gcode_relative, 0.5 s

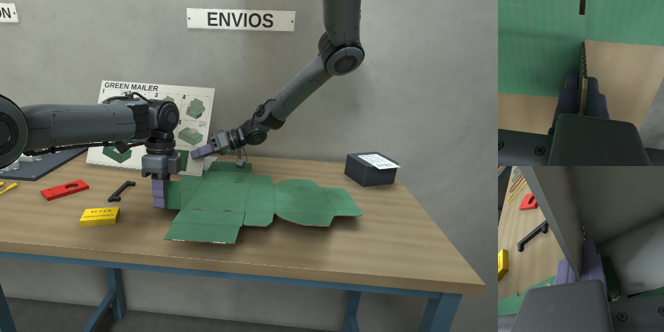R 473 -109 65, 29 87 -39, 74 -47 -49, 8. L 215 37 53, -10 7 -99, -83 54 12, 10. Base. Camera -491 109 435, 85 -36 -38, -38 -92 3

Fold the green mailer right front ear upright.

T1 G91 G1 X-2.7 Y5.6 Z1.2 A0.0 B0.0 C0.0 S0.3
T2 G91 G1 X-0.7 Y-2.1 Z-0.5 A0.0 B0.0 C0.0 S0.2
